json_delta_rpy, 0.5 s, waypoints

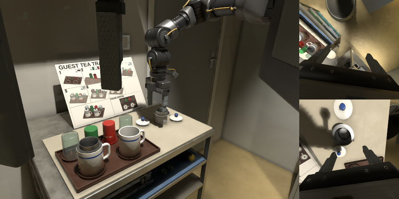R 438 -406 111, 0 0 -100, -80 59 0, 81. L 372 239 389, 0 0 -100, 0 100 0, 110. Base. Camera 286 361 442, 22 -91 -36, -97 -24 2

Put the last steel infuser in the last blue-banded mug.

{"right": {"position": {"x": -16.4, "y": -44.3, "z": -6.8}, "rotation": {"roll": -0.4, "pitch": -0.3, "yaw": 0.3}}, "left": {"position": {"x": 0.1, "y": 0.4, "z": -0.4}}}
